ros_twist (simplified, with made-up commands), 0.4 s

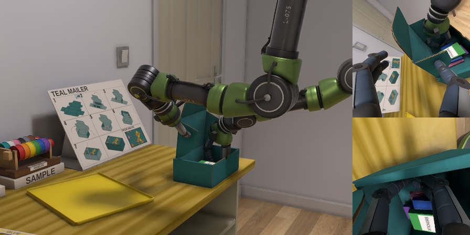R 541 73 20, 27 -1 -96, -93 -26 -26, 2, tips 0 -11 146, 12 9 147, -12 7 146. L 504 249 205, 62 -71 -34, -61 -17 -77, 99, tips 0 60 146, 12 -56 147, -12 -56 147. Base. Camera -614 987 478, 82 -54 -20, -55 -84 1

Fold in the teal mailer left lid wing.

right_twist: {linear: {x: 0.000, y: 0.000, z: 0.000}, angular: {x: 0.00, y: 0.00, z: 0.00}}
right_gripper: {position: 0.021}
right_thumb: {thumb_x: 0.000, thumb_y: 0.000, thumb_z: 0.000}
right_index: {index_x: 0.000, index_y: 0.000, index_z: 0.000}
right_middle: {middle_x: 0.000, middle_y: 0.006, middle_z: 0.001}
left_twist: {linear: {x: 0.052, y: -0.045, z: 0.004}, angular: {x: -0.01, y: -0.26, z: -0.21}}
left_gripper: {position: 0.080}
left_thumb: {thumb_x: 0.000, thumb_y: -0.013, thumb_z: 0.001}
left_index: {index_x: 0.000, index_y: 0.010, index_z: 0.002}
left_middle: {middle_x: 0.000, middle_y: 0.009, middle_z: 0.002}
cmd_vel: {linear: {x: 0.000, y: 0.000}, angular: {z: 0.000}}
